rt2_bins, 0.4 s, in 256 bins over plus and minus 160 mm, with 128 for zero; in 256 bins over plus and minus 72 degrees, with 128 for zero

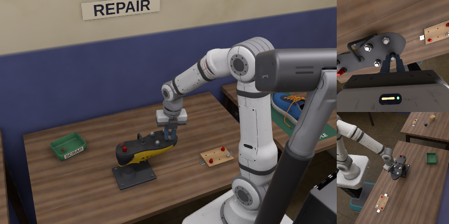R 458 31 195, 1 0 -100, -43 -90 -1, 15. Base. Camera -260 609 1057, 61 -48 -63, -58 -81 6

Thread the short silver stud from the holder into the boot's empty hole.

0 128 128 128 129 129 43 255 128 128 128
